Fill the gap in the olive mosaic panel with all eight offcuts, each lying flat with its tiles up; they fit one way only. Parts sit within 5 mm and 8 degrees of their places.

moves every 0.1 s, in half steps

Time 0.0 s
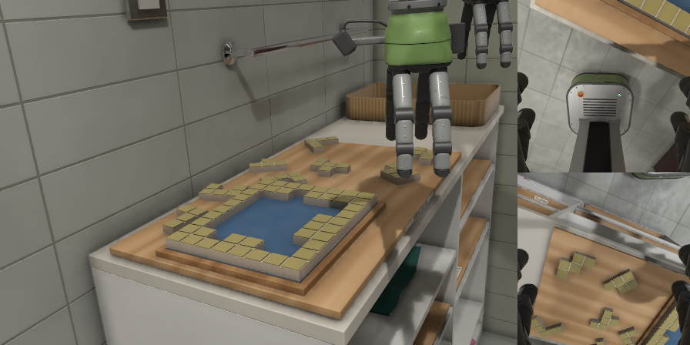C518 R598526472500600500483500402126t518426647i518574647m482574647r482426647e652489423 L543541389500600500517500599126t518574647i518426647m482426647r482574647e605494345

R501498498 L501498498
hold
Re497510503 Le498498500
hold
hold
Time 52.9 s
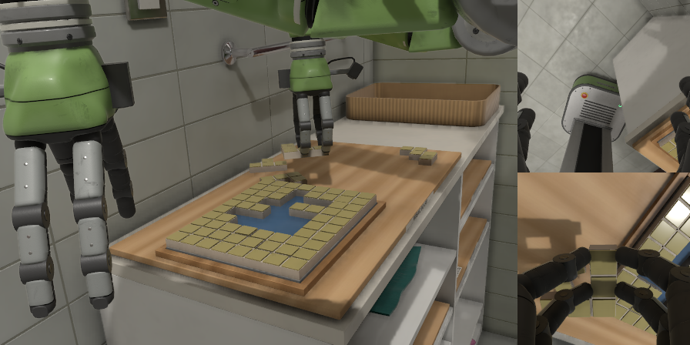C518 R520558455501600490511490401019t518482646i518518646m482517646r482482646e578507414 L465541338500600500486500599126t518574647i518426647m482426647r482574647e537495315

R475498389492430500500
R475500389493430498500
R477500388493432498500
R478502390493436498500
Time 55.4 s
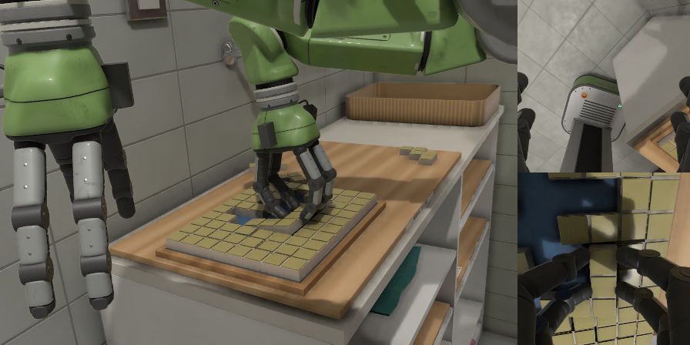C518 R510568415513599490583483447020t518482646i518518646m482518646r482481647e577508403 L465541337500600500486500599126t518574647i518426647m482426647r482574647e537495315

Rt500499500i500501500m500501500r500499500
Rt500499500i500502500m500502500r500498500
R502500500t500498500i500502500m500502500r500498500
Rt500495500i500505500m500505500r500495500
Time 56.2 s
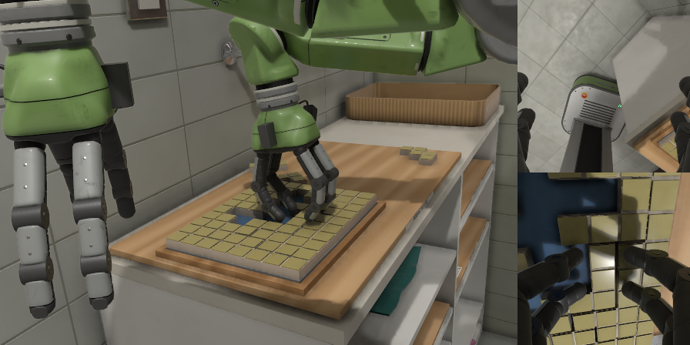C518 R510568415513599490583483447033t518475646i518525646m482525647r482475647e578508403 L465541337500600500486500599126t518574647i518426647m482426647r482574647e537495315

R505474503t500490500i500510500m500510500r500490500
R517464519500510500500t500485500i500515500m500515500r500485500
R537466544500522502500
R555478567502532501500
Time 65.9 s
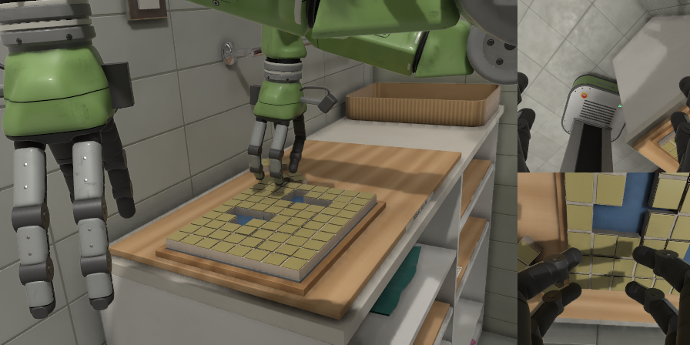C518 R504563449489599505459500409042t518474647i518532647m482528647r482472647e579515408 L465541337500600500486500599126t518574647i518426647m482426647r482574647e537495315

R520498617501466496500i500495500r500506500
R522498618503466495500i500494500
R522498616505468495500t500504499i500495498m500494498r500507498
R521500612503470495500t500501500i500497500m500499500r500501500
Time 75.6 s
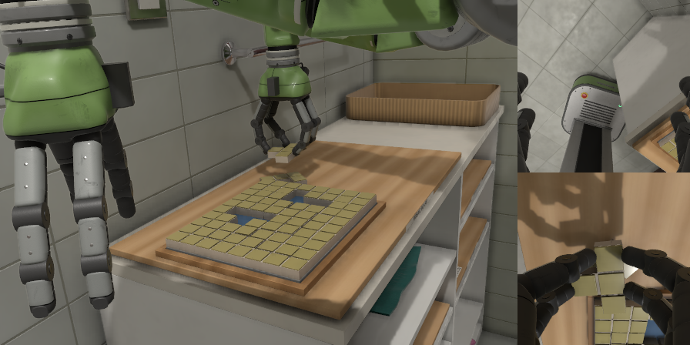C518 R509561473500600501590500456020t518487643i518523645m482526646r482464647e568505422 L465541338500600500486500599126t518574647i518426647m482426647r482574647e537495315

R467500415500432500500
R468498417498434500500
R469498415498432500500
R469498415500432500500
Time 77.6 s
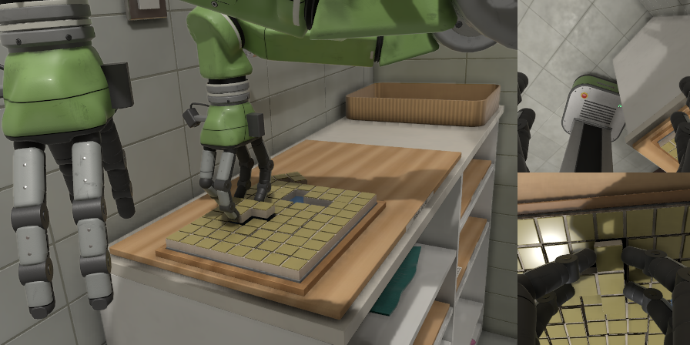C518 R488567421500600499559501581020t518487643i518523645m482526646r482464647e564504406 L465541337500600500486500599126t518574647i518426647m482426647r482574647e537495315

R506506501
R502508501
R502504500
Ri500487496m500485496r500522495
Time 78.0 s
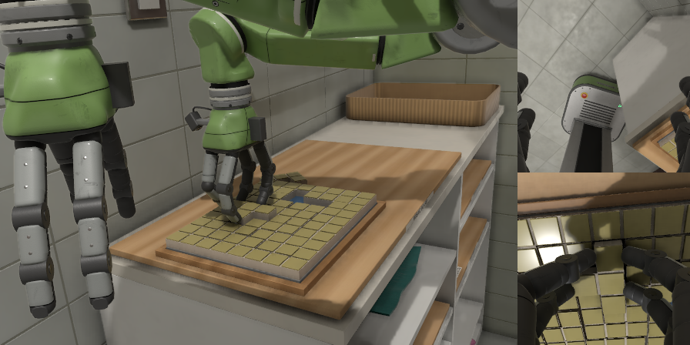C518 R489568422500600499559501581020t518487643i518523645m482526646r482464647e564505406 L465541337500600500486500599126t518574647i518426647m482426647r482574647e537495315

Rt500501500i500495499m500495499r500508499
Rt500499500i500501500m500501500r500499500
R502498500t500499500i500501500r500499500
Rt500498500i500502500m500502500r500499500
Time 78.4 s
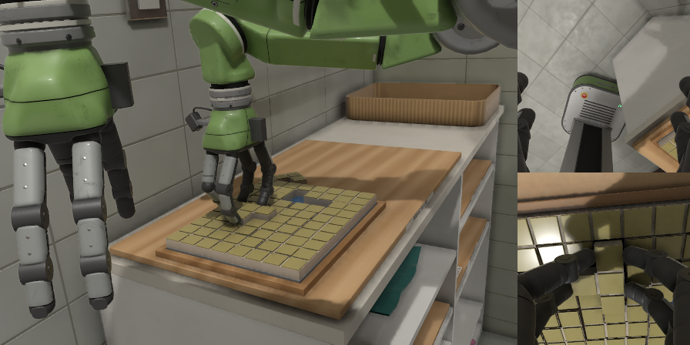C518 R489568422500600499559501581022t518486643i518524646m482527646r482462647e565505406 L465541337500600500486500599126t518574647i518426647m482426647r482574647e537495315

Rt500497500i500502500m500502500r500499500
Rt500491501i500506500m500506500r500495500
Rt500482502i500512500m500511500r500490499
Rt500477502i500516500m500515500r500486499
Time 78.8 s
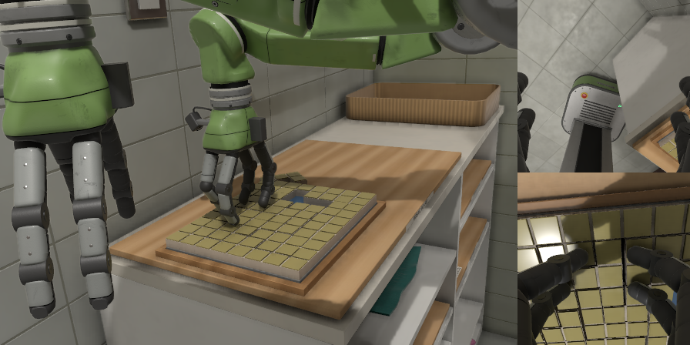C518 R489568422500600499559501581037t518476644i518530646m482532646r482457647e565505406 L465541337500600500486500599126t518574647i518426647m482426647r482574647e537495315

Rt500482502m500511500r500491499
Rt500489501r500497499
Ri500503501r500502500
R502496500t500496500i500504500m500503500r500501500
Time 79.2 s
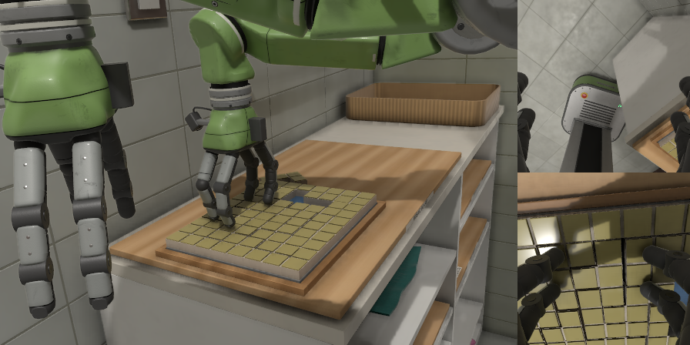C518 R489568422500600499559501581068t518458646i518542646m482543646r482450646e565505406 L465541337500600500486500599126t518574647i518426647m482426647r482574647e537495315

R503486503500504500500t500491500i500508500m500508500r500495500
R505474513500506500500i500508500r500495500
R514474540500514500500r500497500
R520482567500524500500r500501500
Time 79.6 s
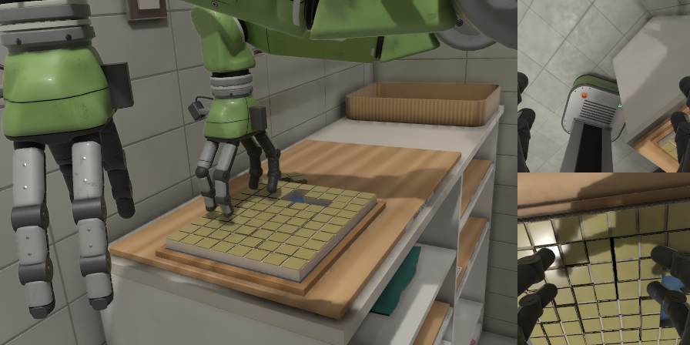C518 R490564426500600499564501577084t518450646i518550646m482550646r482446646e565504407 L465541337500600500486500599126t518574647i518426647m482426647r482574647e537495315

R527490586500532500500r500503500
R530496598502534500500
R531500602502536500500
R529498602502536500500
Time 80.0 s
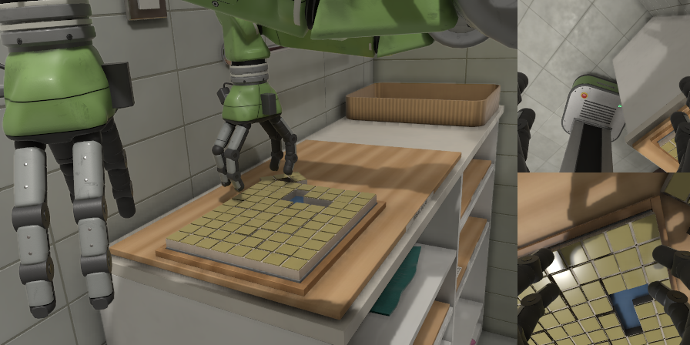C518 R496564446500600499581501559085t518449646i518551646m482550646r482449646e566503413 L465541338500600500486500599126t518574647i518426647m482426647r482574647e537495315

R528498600502534500500
R529500596502532500500
R527504586502528500500
R524510572502526500500
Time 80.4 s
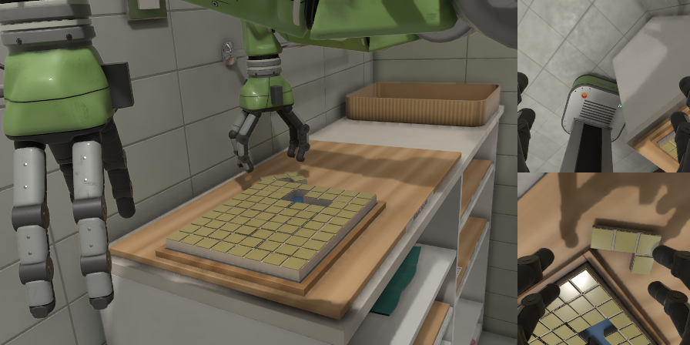C518 R502564465500600499592500540085t518449646i518551646m482550646r482449646e565502422 L465541338500600500486500599126t518574647i518426647m482426647r482574647e537495315

R516516550502522501500
R511518528502516501500
R505510511502508500500
hold
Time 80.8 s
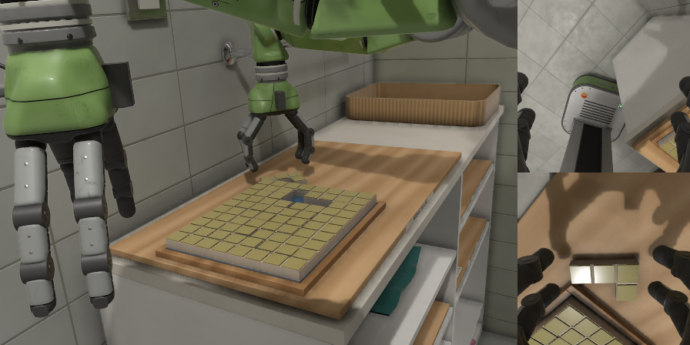C518 R504568476500600499597500526085t518449646i518551646m482550646r482449646e564502426 L465541338500600500486500599126t518574647i518426647m482426647r482574647e537495315

hold
hold
R503512495
R504526493
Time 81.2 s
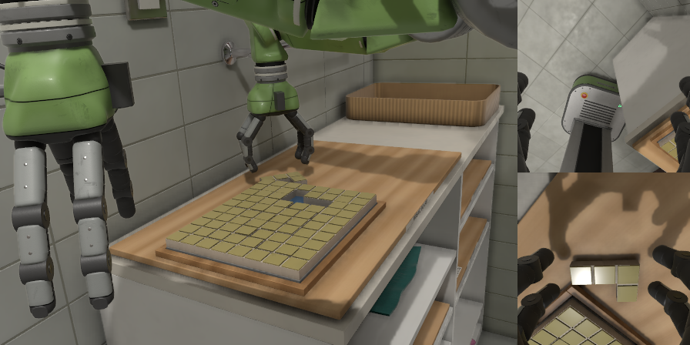C518 R504568475500600500597500526085t518449646i518551646m482550646r482449646e564503426 L465541338500600500486500599126t518574647i518426647m482426647r482574647e537495315

R505530495
R501524498t500503500i500497500m500496500r500503500
R501514498t500505500i500495500m500494500r500505500
Ri500495500r500506500
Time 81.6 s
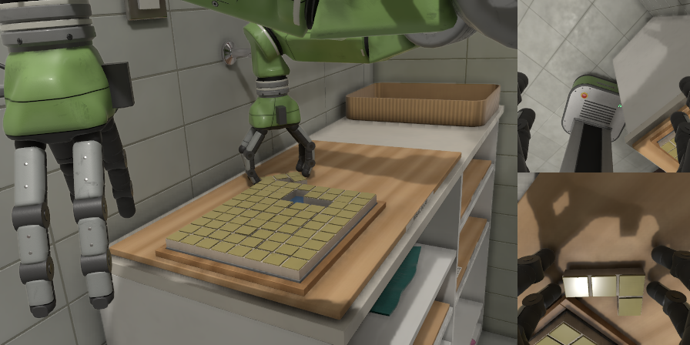C518 R505574475500600500597500526081t518452646i518549646m482548646r482451646e564504425 L465541338500600500486500599126t518574647i518426647m482426647r482574647e537495315

Rt500503500i500495500m500494500r500506500
Rt500502500i500495500r500505500
Ri500495500m500499500r500501500
Rt500502500
Rt500504500
Ri500495500m500493500r500506500
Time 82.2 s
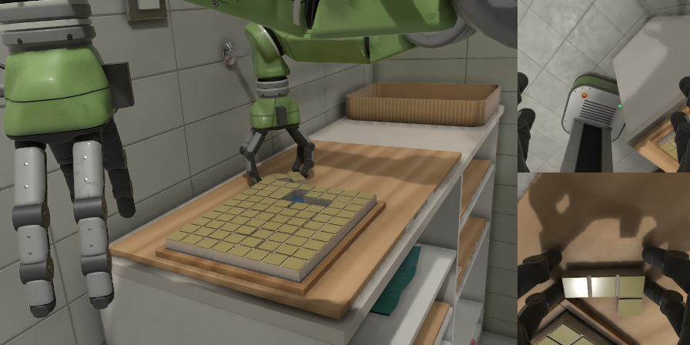C518 R505574475500600500597500526068t518457646i518541646m482545646r482454646e564504425 L465541338500600500486500599126t518574647i518426647m482426647r482574647e537495315

Rt500508499i500487498m500485499r500515499
Rt500513499i500479497m500477498r500523498
Rm500477497r500523497
R502498500t500495501i500511501m500497500r500505500
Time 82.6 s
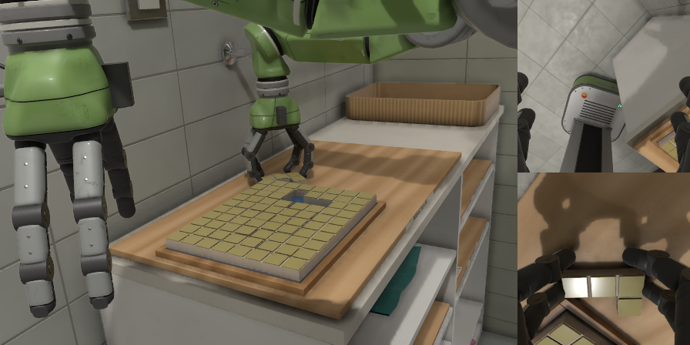C518 R505574475500600500597500526037t518469646i518523644m482543646r482455646e564504425 L465541338500600500486500599126t518574647i518426647m482426647r482574647e537495315

R505498505m500497500r500505500
R509498510i500517502m500496500r500506500
R511498512m500494500r500507500
R511498512m500493500r500508500
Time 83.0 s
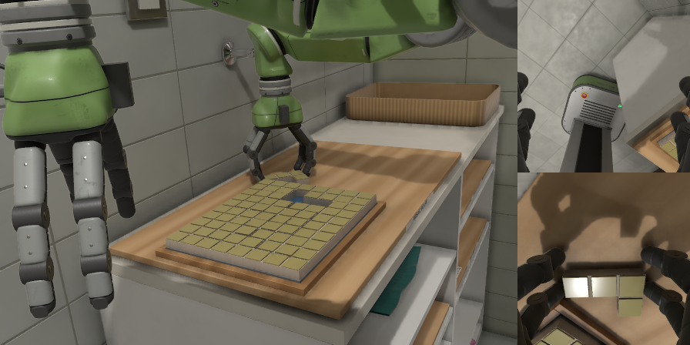C518 R506574477500600500597500526065t518459647i518540646m482545646r482455647e564504426 L465541338500600500486500599126t518574647i518426647m482426647r482574647e537495315

Rm500492500r500509500
Rt500496500i500504500m500496501r500505500
Rt500490500i500510500m500502501r500499500
Rm500503501r500498501
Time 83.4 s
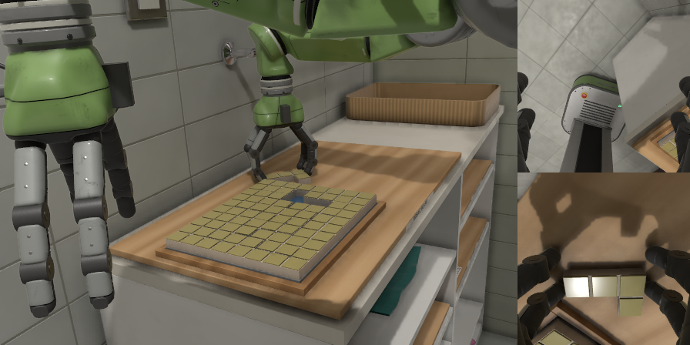C518 R507574478500600500597500526078t518453647i518546647m482547647r482455647e564504427 L465541338500600500486500599126t518574647i518426647m482426647r482574647e537495315

Rm500503500r500497500
R502498500m500503500r500496500
hold
R502494500t500505500i500497500m500498500r500502500
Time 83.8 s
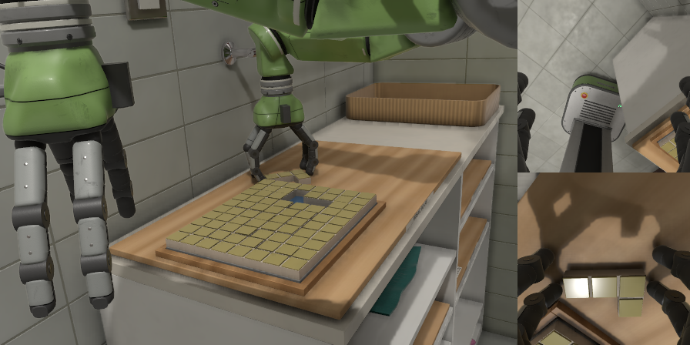C518 R507574478500600500597500526085t518449647i518550646m482549647r482451647e564504427 L465541338500600500486500599126t518574647i518426647m482426647r482574647e537495315

R501482498500504500500t500511500i500491500m500492499r500509500
R501468498500514500500t500513500i500488500m500490499r500511500
R501470496502536500500i500488500m500489500r500512500
R501478496502560500500t500506500i500488500m500488500r500512500
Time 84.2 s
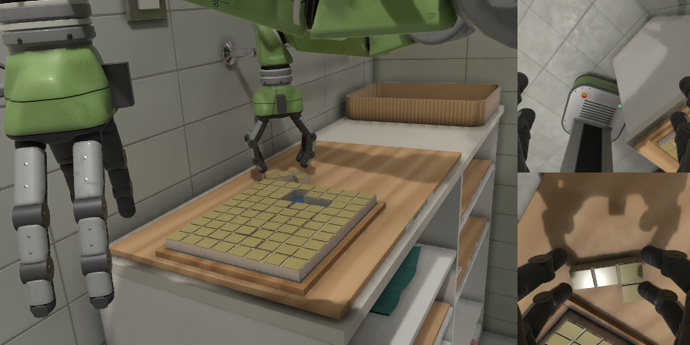C518 R507570478500600500599500513062t518462647i518540646m482540646r482461647e565503426 L465541338500600500486500599126t518574647i518426647m482426647r482574647e537495315

R501484494500570500500t500509500i500488500m500488500r500512500
R499488494500572500500t500512500i500488500m500488500r500511500
R498490492500572500500t500511500i500495500m500495500r500506500
R498492490500572502500t500506500i500495500m500495500r500505500
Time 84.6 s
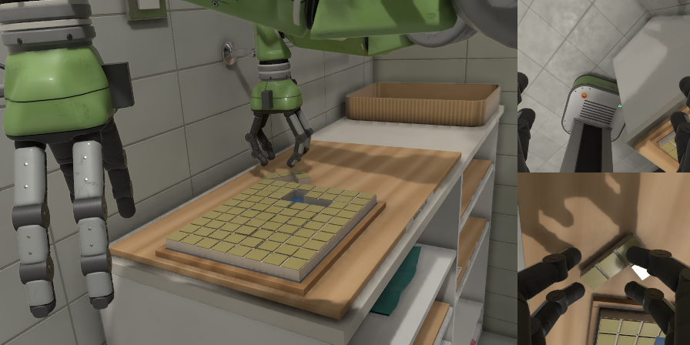C518 R506567477500600500588500453037t518474647i518527647m482528647r482474647e565504426 L465541338500600500486500599126t518574647i518426647m482426647r482574647e537495315

R496494491500572502500t500503499i500496499m500496499r500505499
R495496487500572500500t500507498i500488497m500488497r500512497
R494498485500572500500t500501500i500499500m500499500r500502500
R494500485500570500500t500499501i500501501m500501501r500497501
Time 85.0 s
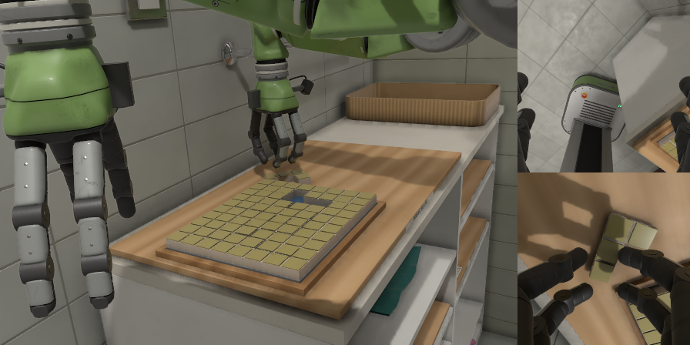C518 R505567474500600500552500414027t518479646i518521645m482521645r482481646e565506425 L465541338500600500486500599126t518574647i518426647m482426647r482574647e537495315

R498502490500560500500
R499504494500546500500
R501502496500526500500t500499500r500499500
hold
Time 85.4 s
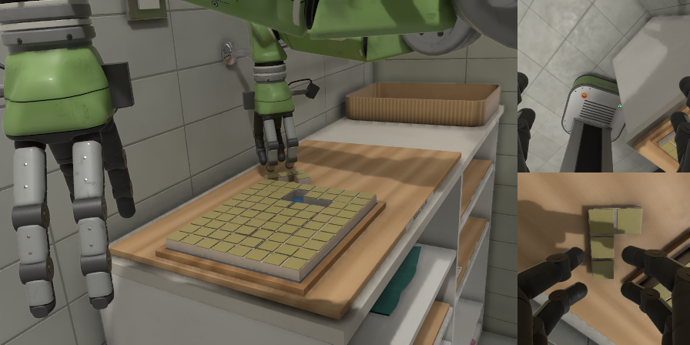C518 R504567473500600500525500403032t518476647i518524647m482524647r482476647e564507424 L465541338500600500486500599126t518574647i518426647m482426647r482574647e537495315

hold
R501498498
R501500498
R500512500
R500524500
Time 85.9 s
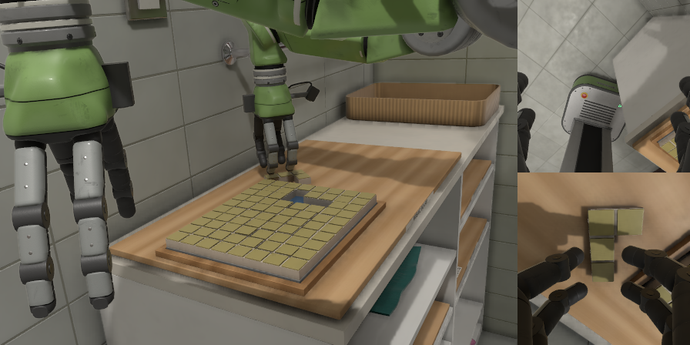C518 R504570473500600500526500403032t518476647i518524647m482524647r482476647e564507424 L465541338500600500486500599126t518574647i518426647m482426647r482574647e537495315

R500528500
R502524500500502502500t500503500i500497500m500497500r500503500
R501512498t500506500i500495500m500495500r500505500
Rm500495500r500505500
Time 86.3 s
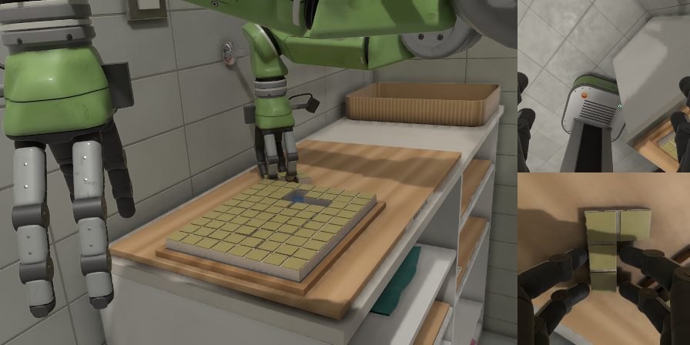C518 R504574473500600500525500403025t518480647i518521647m482521647r482479647e564508425 L465541338500600500486500599126t518574647i518426647m482426647r482574647e537495315

R501498498t500506500i500495500m500495500r500505500
Rt500506500i500495500m500495500r500506500
Rt500502499i500499499m500498499r500502499
Rt500506497i500491496m500490496r500509496
Rt500512495i500482493m500482493r500517493
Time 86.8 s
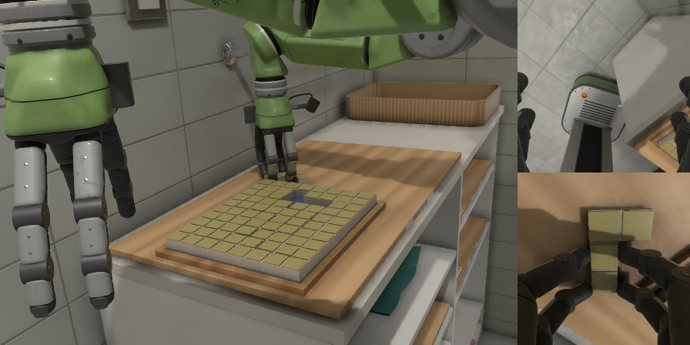C518 R504574473500600500525500403021t518482647i518519646m482519647r482482647e564508424 L465541338500600500486500599126t518574647i518426647m482426647r482574647e537495315

R502494500t500516494i500477491m500478491r500522491
R502478500t500515494i500478491
R503462497500496500500
R505456488500474500500
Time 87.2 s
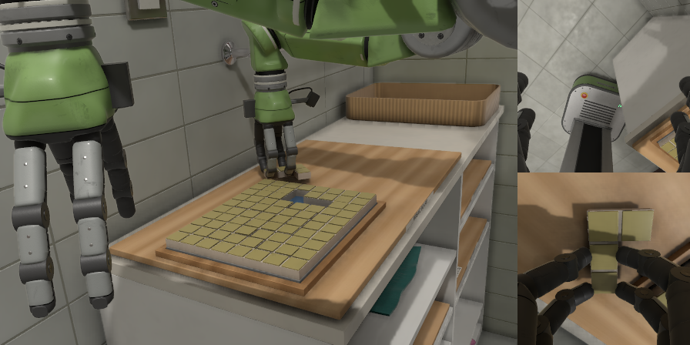C518 R504570473500600500526500403019t518483646i518518646m482518646r482483646e565507424 L465541338500600500486500599126t518574647i518426647m482426647r482574647e537495315

R507456480500452500500
R511466469500438498500
R513476460500430498500
R517488451500426500500
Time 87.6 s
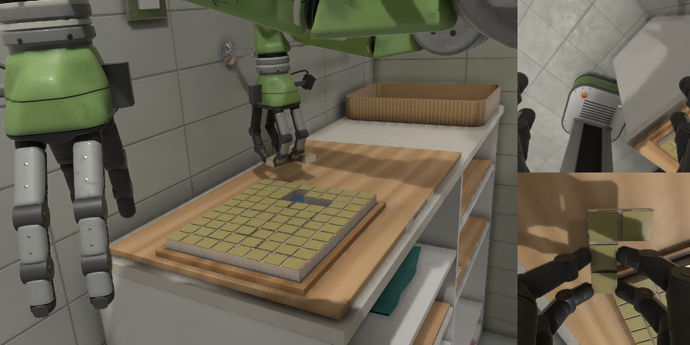C518 R506563467500600500564500423019t518483646i518518646m482518646r482483646e567507420 L465541338500600500486500599126t518574647i518426647m482426647r482574647e537495315

R518494446500426500500
R519496444500428498500
R518498446500426498500
R518500446500426500500
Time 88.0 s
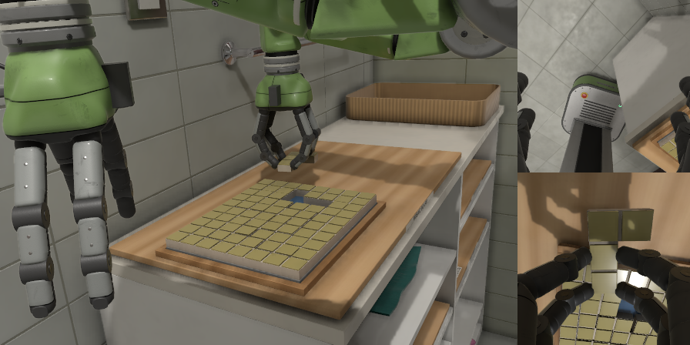C518 R509562456500600500595500469019t518483646i518518646m482518646r482483646e574508413 L465541338500600500486500599126t518574647i518426647m482426647r482574647e537495315

R518498446500426500500
R521498441500428500500
R522500437498428500500
R521502435498428499500
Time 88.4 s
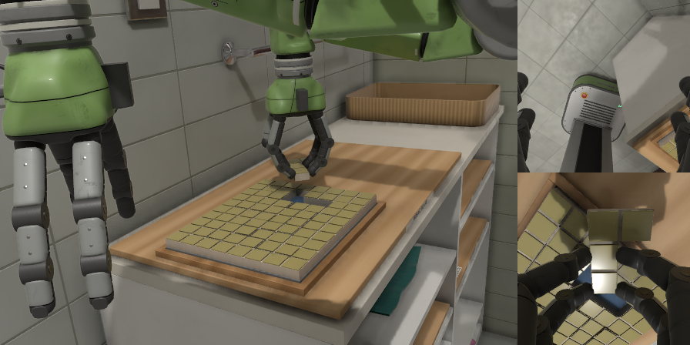C518 R513562445499600501599500517019t518483646i518518646m482518646r482483646e582508407 L465541338500600500486500599126t518574647i518426647m482426647r482574647e537495315

R522504437500428498500
R520506446500426500500
R516510457500430500500
R509512471500442500500
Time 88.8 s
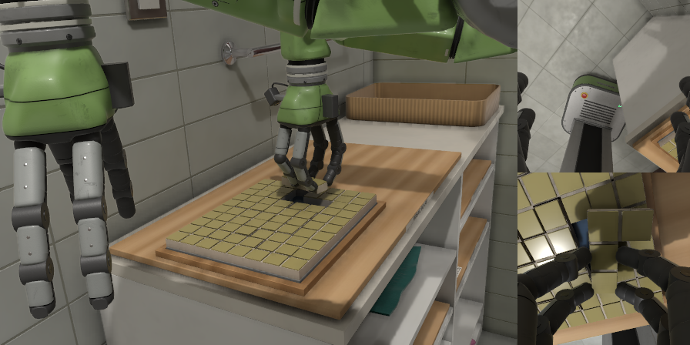C518 R517564432500600501575500566019t518483646i518518646m482518646r482483646e589507402 L465541337500600500486500599126t518574647i518426647m482426647r482574647e537495315

R507516480498456500500
R504510491498476500500
hold
R502498500500500500500
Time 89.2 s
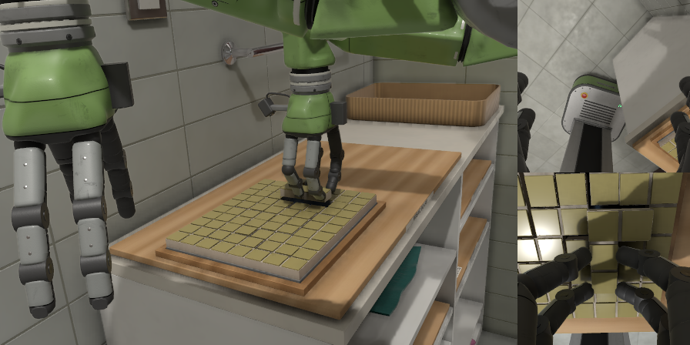C518 R517566429500600500554500584019t518483646i518518646m482518646r482483646e590507401 L465541338500600500486500599126t518574647i518426647m482426647r482574647e537495315

R504498499500500500500
hold
R501500498
R501502498
R502506500500498500500
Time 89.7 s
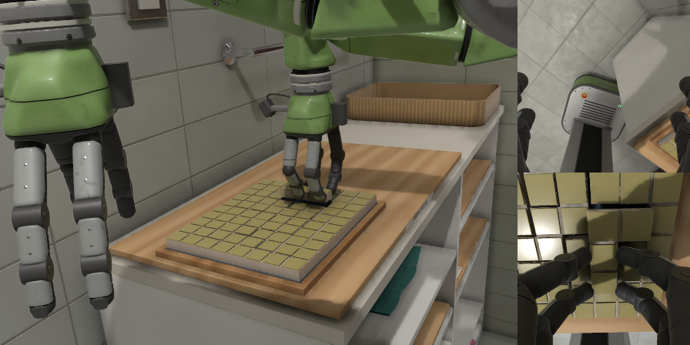C518 R518567429500600500554500584019t518483646i518518646m482518646r482483646e590508401 L465541337500600500486500599126t518574647i518426647m482426647r482574647e537495315

R500508500
R500508500
R502504500
Rt500511496i500484494m500484494r500515494
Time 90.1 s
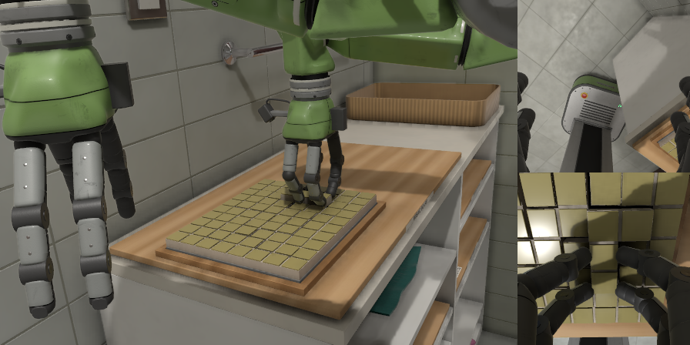C518 R517569429500600500553500585019t518483646i518518646m482518646r482483646e590508401 L465541338500600500486500599126t518574647i518426647m482426647r482574647e537495315

Rt500504498i500494498m500494498r500505498
Rt500499500i500501500m500501500r500499500
Rt500499500i500501500r500499500
Rt500499500i500502500m500502500r500499500
Rt500498500i500502500m500502500r500498500
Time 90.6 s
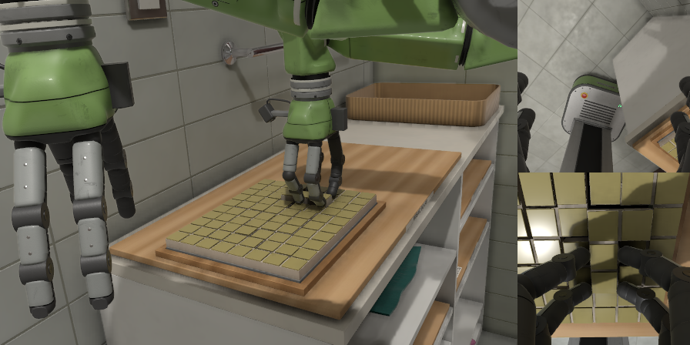C518 R518569429500600500553500585023t518481647i518520646m482520646r482481646e590508401 L465541337500600500486500599126t518574647i518426647m482426647r482574647e537495315

Rt500494500i500506500m500506500r500495500
Rt500494500i500505500m500505500r500494500
hold
hold
